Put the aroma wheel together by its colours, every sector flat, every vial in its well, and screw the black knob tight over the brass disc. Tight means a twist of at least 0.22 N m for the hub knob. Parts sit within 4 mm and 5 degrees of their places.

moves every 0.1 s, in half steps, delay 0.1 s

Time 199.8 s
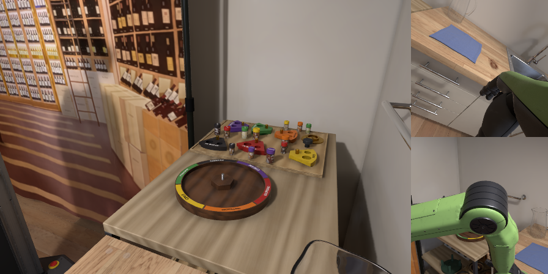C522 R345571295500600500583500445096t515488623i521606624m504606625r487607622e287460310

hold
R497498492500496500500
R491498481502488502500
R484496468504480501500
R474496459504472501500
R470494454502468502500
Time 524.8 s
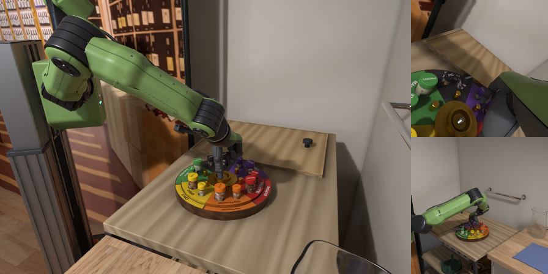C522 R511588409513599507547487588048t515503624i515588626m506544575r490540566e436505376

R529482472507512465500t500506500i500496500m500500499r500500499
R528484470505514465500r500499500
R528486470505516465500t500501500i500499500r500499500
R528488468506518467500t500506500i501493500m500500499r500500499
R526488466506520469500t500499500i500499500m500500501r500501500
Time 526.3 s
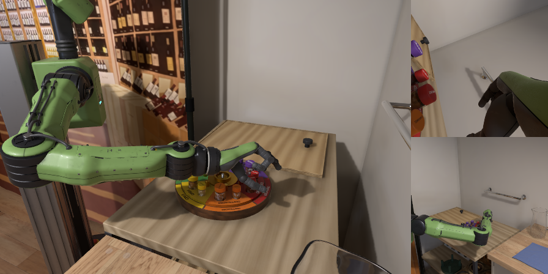C522 R534580380577561481561438549033t515514624i515579625m506544575r490540566e412554359

R524504454503538492500
R526504454501538494500
R528506452502538498500
R528506452502538502500
R528506452501538506500
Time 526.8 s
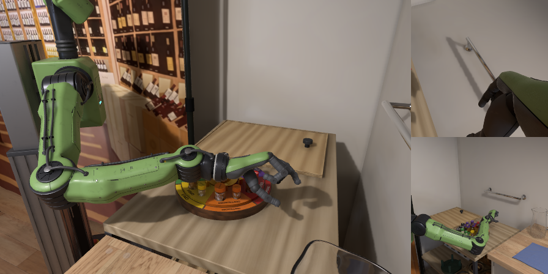C522 R540581367570558458571434525033t515514625i515579625m506544575r490540566e416573367

R528506452502536512500
R526506452502534516500
R524506452503532520500
R522504453505530524500
R518504451505528526500
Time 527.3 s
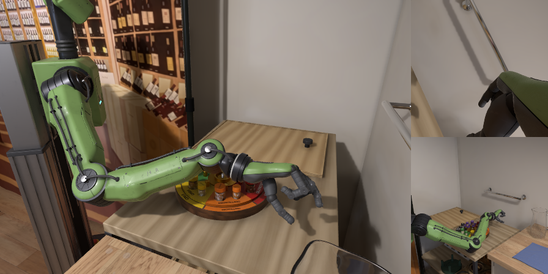C522 R546584354546567441583444501033t515514625i515579625m506544575r490540566e430583380

R514506454506524529500
R510506454506520531500
R507506459508516533500
R503506459510512533500
R497506464513508535500
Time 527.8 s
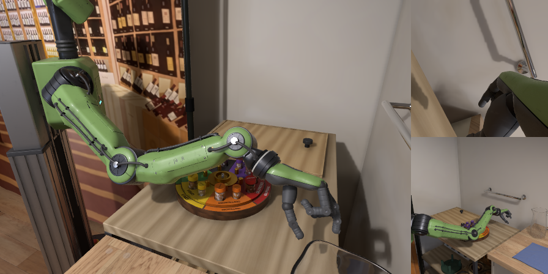C522 R548586342514579441593469481033t515514624i515579625m506544575r490540566e448576390

R492506467512504533500
R488504473512500529500
R487504480511496523500
R488502485508496517500
R490502489506496511500
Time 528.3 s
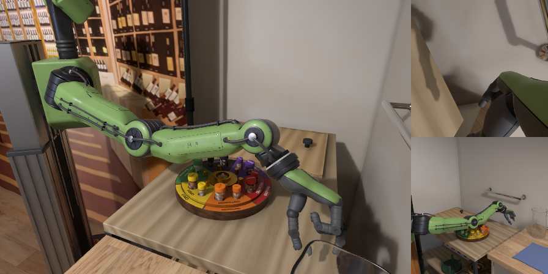C522 R545588336493586449598496479033t515514624i515579625m506544575r490540566e459559394

R493502495503498506500
R498500498
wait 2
B500500503
B500500511
B500500525
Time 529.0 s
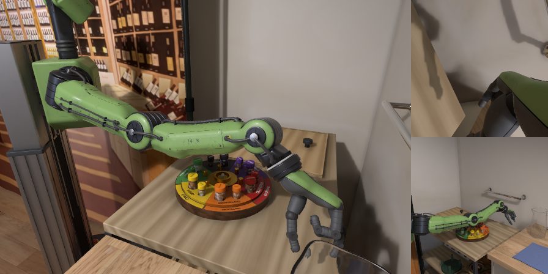C522 R544588335490587451598500480033t515514625i515579625m506544575r490540566e461554394

R503500504 B500500539
R503500508 B500500551
B500500561
R501500504 B500500569
B500500575
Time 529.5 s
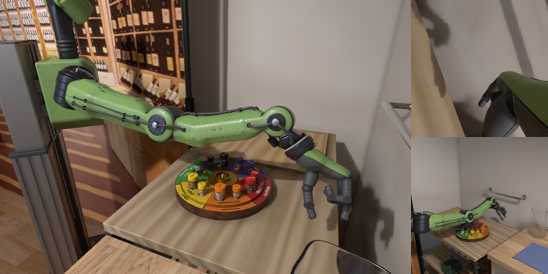C522 R563588362497587450600500494033t515514624i515579625m506544575r490540566e472554409

R501498504500500500500 B500500579
B500500581
R500498502 B500500581
B500500578
B500500572
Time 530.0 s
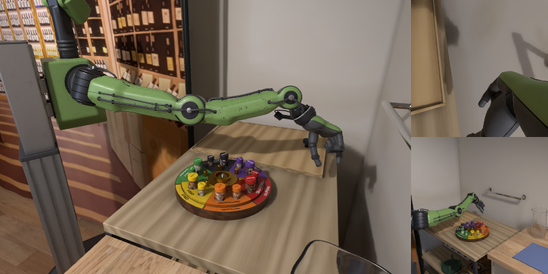C522 R588588422511587451597500522033t515514625i515579625m506544575r490540566e487554441

B500500564
R500500498 B500500555
B500500544
R501498496 B500500531
R501498496 B500500517
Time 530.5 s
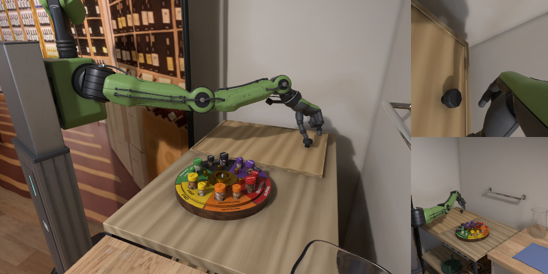C522 R595588472522587455590500543033t515514624i515579625m506544575r490540566e492554468

hold
R499500496
hold
hold
hold
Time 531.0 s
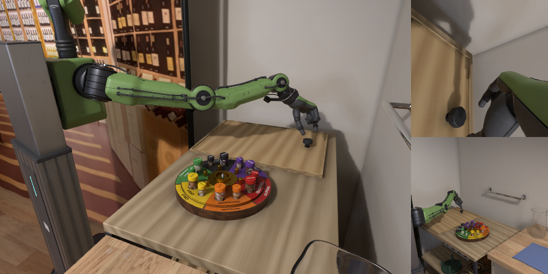C522 R595588478523587456589500546033t515514625i515579625m506544575r490540566e492554472

R499508506
R499516508500498500500
R499528508
R501532504
R500534502
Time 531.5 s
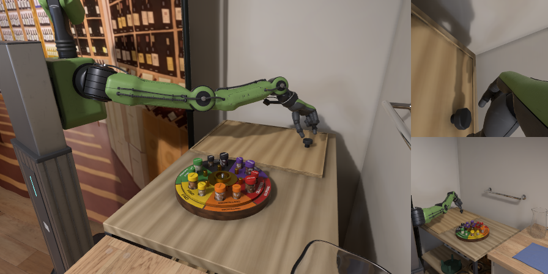C522 R595592479523587456589500546033t515514624i515579625m506544575r490540566e492555473

R500530500
R500524500
R500516500
R500508500
hold
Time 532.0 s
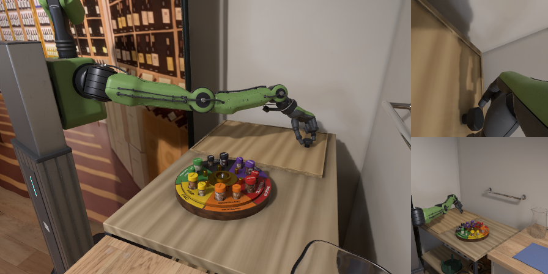C522 R595599479523587456589500546033t515514624i515579625m506544575r490540566e492556473

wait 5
R498498500
hold
hold
hold
Rt501506500i500495500
hold
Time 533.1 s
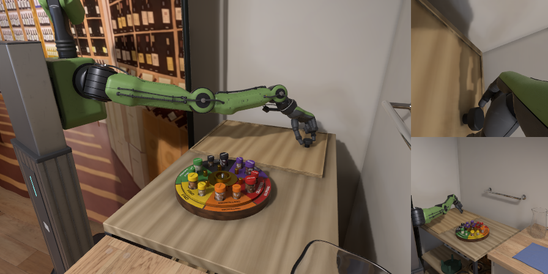C522 R595599479523587456589500546033t515514624i515579625m506544575r490540566e492556473

Rt500505500i500495500
Rt500504500i500495500
Rt500504500i500495500
Rt500504500i500495500
Rt500504500i500495500
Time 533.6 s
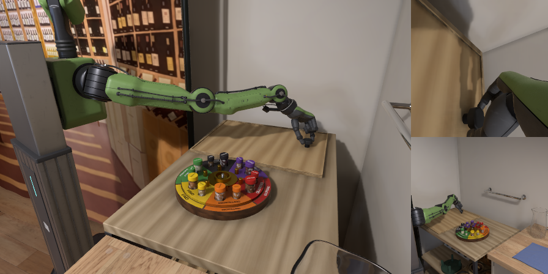C522 R595599479523587456589500546021t515521625i515572625m506544574r490540566e492556473

Rt500505500i500495500
Rt500503499i500497499m500500499
Rt500507498i500493498m500500498r500500498
Rt500512497i501489497m500500497r500500497
Rm500500497r500500497
Rt501512498i502489498m500500497r500500497
Rm500500497r500500497
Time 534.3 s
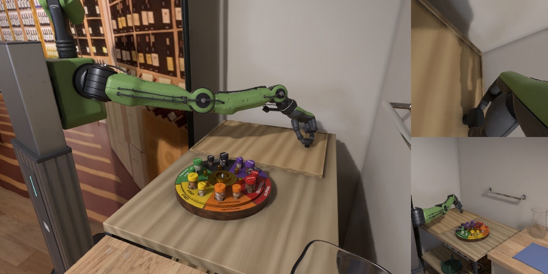C522 R595599479523587456589500546017t515524624i515569625m506544571r490540563e492556473

R500488500m500500497r500500497
R500468500
R500454500m500500497r500501497
R498456500
R498470500m500500497r500501498
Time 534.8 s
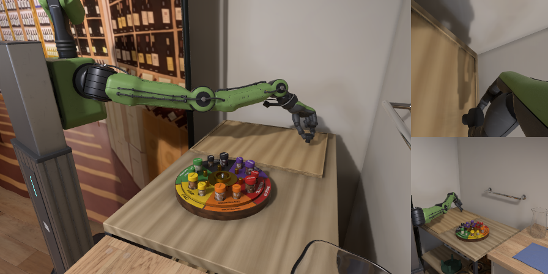C522 R595592479523587456589500546017t515525624i516569626m506544566r490541558e492555473

hold
Rm500501498r500501499
hold
hold
Rt502511497m500501499r500501499 B500500497
B500500489
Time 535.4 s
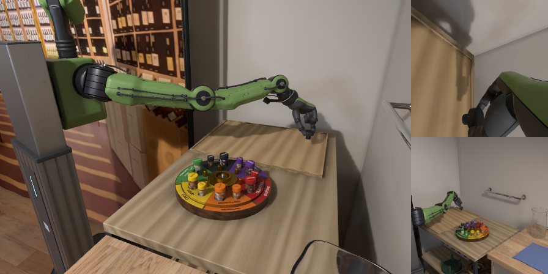C522 R595590479523587456589500546017t515525624i516569626m506545563r490542557e492554473

B500500476
B500500461
R499498496 B500500449
R499498494 B500500439
B500500431
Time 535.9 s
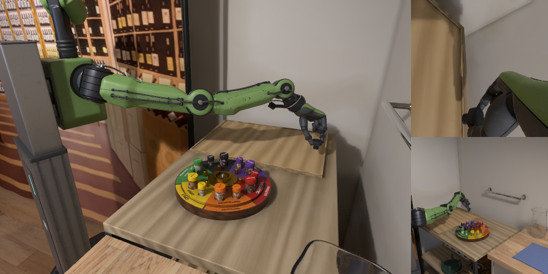C522 R593590451518586453594500535018t516525624i516569626m506546563r490543556e491554460

R500500498 B500500425
B500500421
B500500419
R498498500 B500500420
R498498500 B500500423
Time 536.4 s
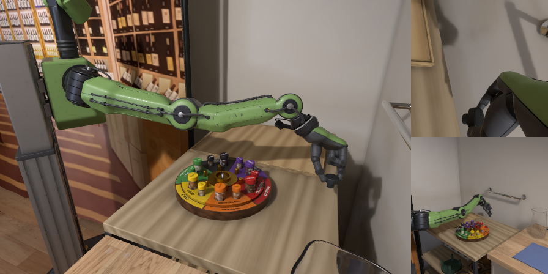C522 R577590390504587450600500508018t516525624i516569626m506546563r490543556e482554427

B500500428
B500500435
B500500444
R500498502 B500500456
R501500504 B500500469
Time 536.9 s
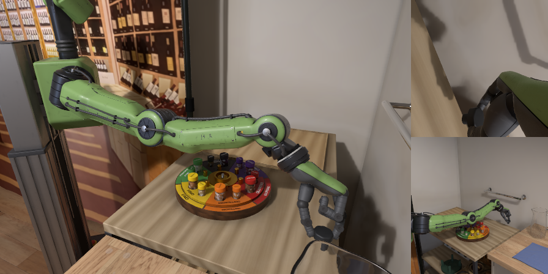C522 R551590343492587451599500485018t516525624i516569626m506546563r490543556e466554400

R501500506 B500500482
R501500506
R503498504
hold
hold
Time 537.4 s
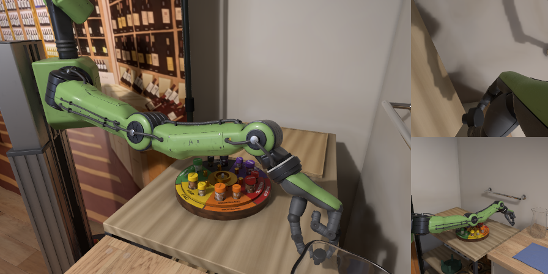C522 R545590335491587451598500481018t516525624i516569626m506546563r490543556e461554395

hold
R483504496500510500500
R465508493500518502500
R448512491498526498500
R438512490493528493500
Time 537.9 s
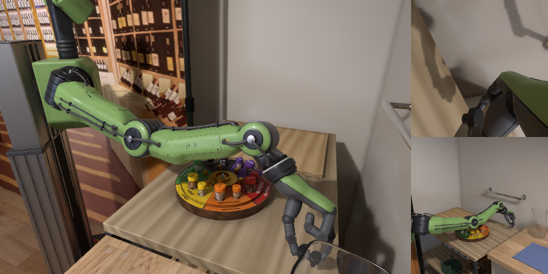C522 R540591335486587452596500473018t516525624i516569626m506546563r490543556e459558393

R440514492484522486500t500510498i501488497
R449510495479512481500
R464508501477500477500
R474506505476492475500
R483504510477482477500
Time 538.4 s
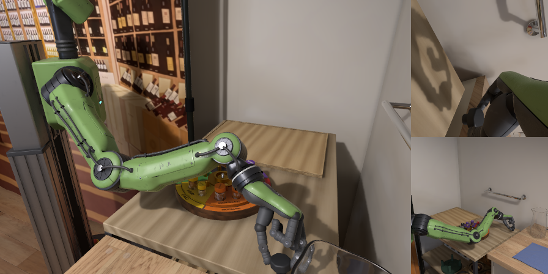C522 R528593333493580440591480463018t515524624i515569625m506546563r490543556e441576383

R485502512479476479500
R490504515481472482500
R492504517484468486500
R495504521485466490500
R495504523487464494500
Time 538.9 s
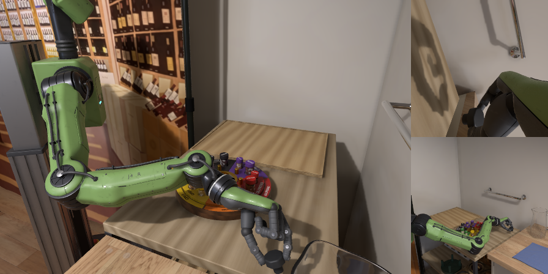C522 R526593336521567429591460490018t515524624i515569625m506546563r490543556e421577371

R498504527490464497500
R498504527492464499500
R498502529494462503500
R498500529495462507500
R498500531495462509500
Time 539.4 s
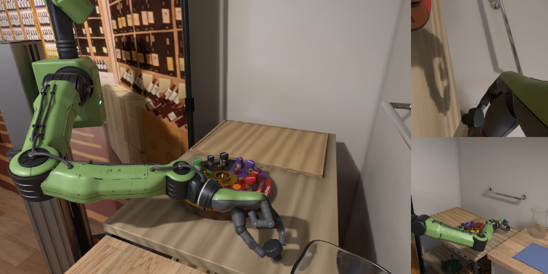C522 R527594343545561435589460524018t515524624i515569625m506546563r490543556e411564362

R500500530495464511500
R502498530496464515500
R502496532496464517500
R503496536498466516500
R503496536498466518500
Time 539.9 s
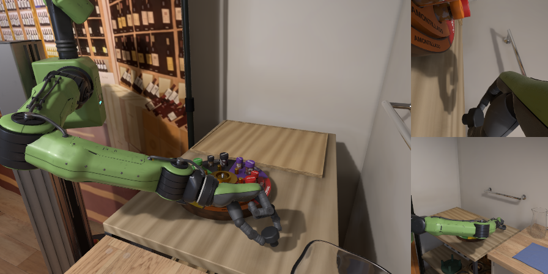C522 R527594352557565449580471553018t515524624i515569625m506546563r490543556e412544358

R505494536498466518500
R503492540499466520500
R502490542499468520500
R502488544499468520500
R500484544499468520500
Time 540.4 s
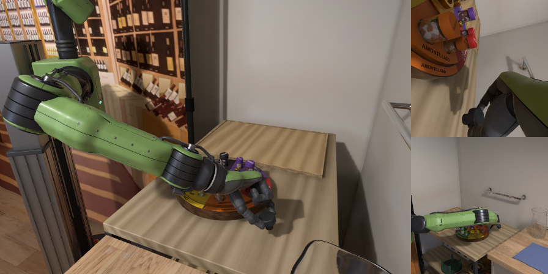C522 R528592362558574465565485575018t515524624i515569625m506546563r490543556e420528361

R498482547499466520500
R494478549498466518500
R492476549498466516500
R489474552498466516500
R485472554498464514500
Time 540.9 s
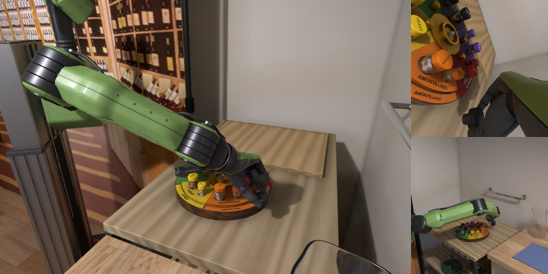C522 R527588375553582480541495591018t515524624i515569625m506546563r490543556e429516367

R481470555500464512500
R479468555499462510500
R475468556499462508500
R471470558501462506500
R468476559503462504500
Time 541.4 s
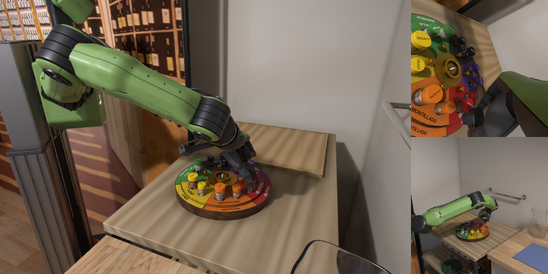C522 R521580390549587496510499600018t515524624i515569625m506546563r490543556e433508373

R464482559502462502500
R460492562502462502500
R456504562502464502500
R457520556502470500500
R464534545502478498500
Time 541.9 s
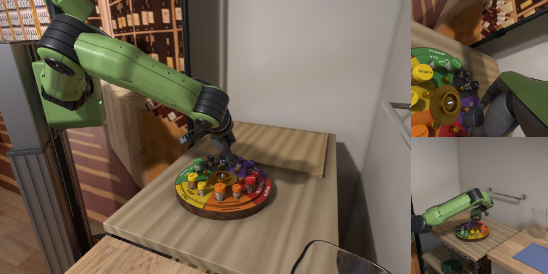C522 R511578406546588513477498597018t515524624i515569625m506546563r490543556e434504375

R474540530500488498500
R486536514
R495520505
hold
hold
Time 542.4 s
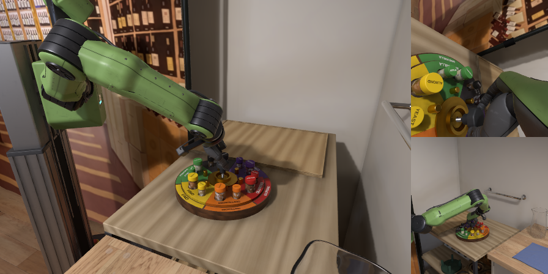C522 R507586412546587516470498595018t515524624i515569625m506546563r490543556e434506374

R500500500
R500504500
R500508500
R498512500
R500512500498502498500
R500510500
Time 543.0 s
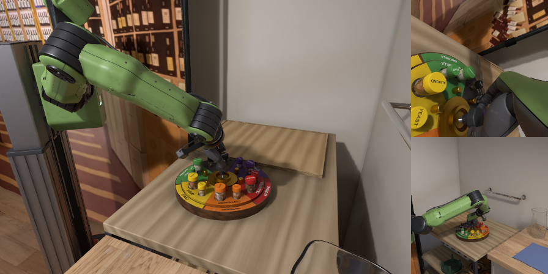C522 R507588411546587516470498595018t515524624i515569625m506546563r490543556e434507374

R498512502498504498500
R500512502
R500510500
R498508500500502500500
R500500500500500500500
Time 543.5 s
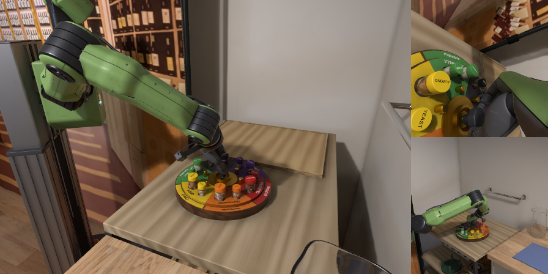C522 R507590412548587514472500596018t514525624i515569625m506546563r490543556e435507374

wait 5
Rt501507499i501492499
R500500498t500502500i500498500
Rt500499500i500501500
Rt500498500i500502500
Rt500496500i500503500
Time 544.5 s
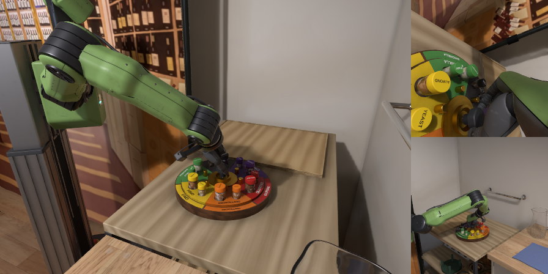C522 R507590412548587514472500596020t514523624i515571626m506546563r490543556e434507374

R500500500500500500500t500494500i500505500m500500501r500500501
Rt500493500i500507500m500499505r500498505
Ri500505500m500498507r500499505
Rt501498500m500498508r500499505
Rm500500506r500499505
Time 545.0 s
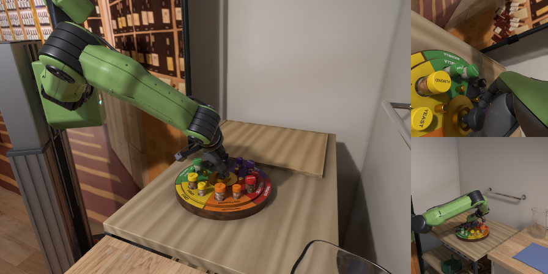C522 R507590411548587514472500596030t514516624i515578626m506544569r490542560e434507374

R500500502500502502500m500500504r500499505
R500498502497506508500
R502498502496512515500m500500501
R504498503495518521500
R504498503495522525500
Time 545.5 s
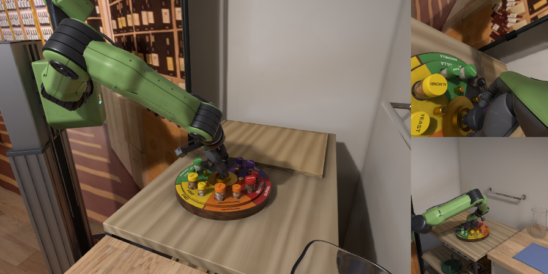C522 R507590412542590510478499598031t515515624i515578626m506543574r490541566e436506375

R504496503495526525500
R504496503497528525500
R504498501499530522500
R504500501501530520500
R504500501501530520500
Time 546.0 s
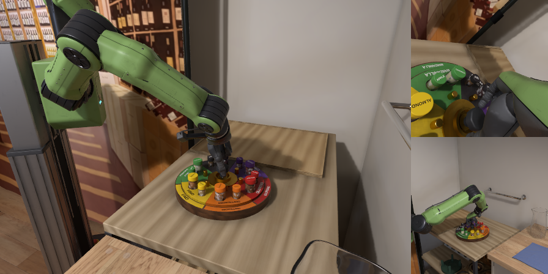C522 R507589412523597500502500600031t515516624i515578626m506544574r490541566e440502381

R502498502503530520500
R504498501502530518500
R504498499504530516500
R502500500504526514500
R500500500504522512500
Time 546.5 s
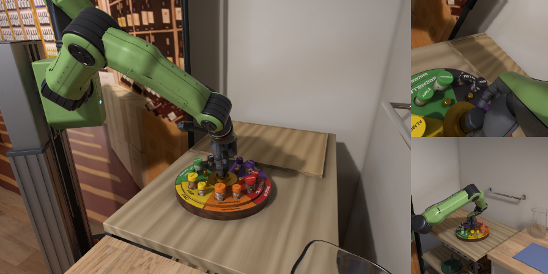C522 R508589412506600498528500596031t515516624i515578626m506544574r490541566e442501383

R500500500503516510500
R502500500503512506500
hold
hold
Rt500502500i500498500
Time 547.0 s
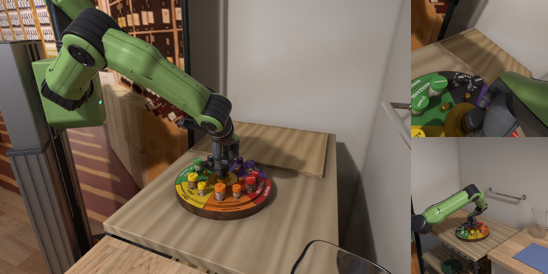C522 R508589412500600500539500592031t515516624i515578626m506544574r490541566e442501383

Rt500505500i500494500
Rt500505500
Rt500505500i500494500
Rt500504500i500494500
Rt500504500i500494500
Rt500504500i500493500
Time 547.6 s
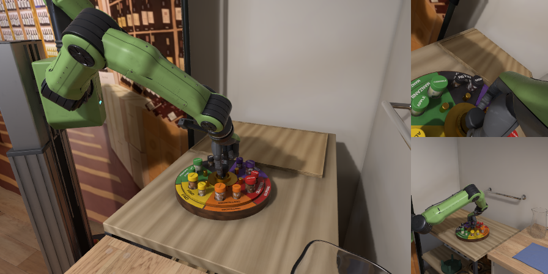C522 R508589412500600500539500592021t515522624i515571626m506544574r490541566e442501383

Rt499500500i500497500
Rt500504499i501493498r500500499
R500500500t501509498i502489497m500500497r500500497
Rt501512497i502487496
Rm500500497r500500497
Rm500500497r500500497
Rm500500497
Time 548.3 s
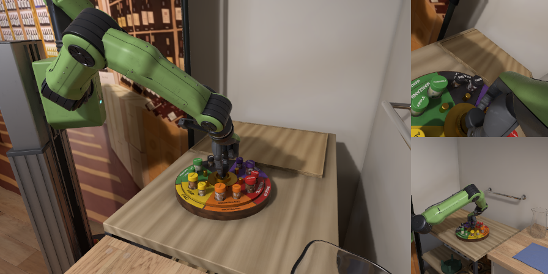C522 R508589412500600500538500592017t515524624i515568625m506544571r490541563e442501383

Rm500500497r500500497
hold
Rm500500497r500501497
hold
Rm500500497r500501498
